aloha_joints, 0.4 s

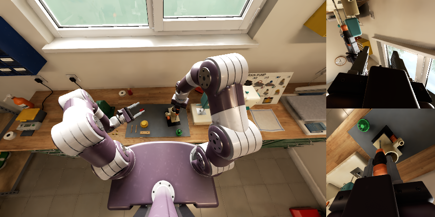R joints -14 10 33 107 0 29 -141, 382 -109 257, 1 0 -100, 41 91 1, 29. L joints 34 23 72 88 -87 -86 157, 394 145 263, 60 -80 -7, 76 54 35, 54. Torso joints 888. Base. Camera 10 0 889, 52 -1 -86, -2 -100 0
[0.592, 0.397, 1.248, 1.541, -1.516, -1.504, 2.737, 0.58, -0.246, 0.179, 0.579, 1.865, -0.008, 0.502, -2.469, 0.31, 0.888, 0.000, 0.000, 0.000]

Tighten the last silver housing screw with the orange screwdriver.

[0.590, 0.398, 1.247, 1.540, -1.514, -1.503, 2.739, 0.58, -0.239, 0.198, 0.589, 1.857, 0.007, 0.485, -2.343, 0.00, 0.888, 0.000, 0.000, 0.000]
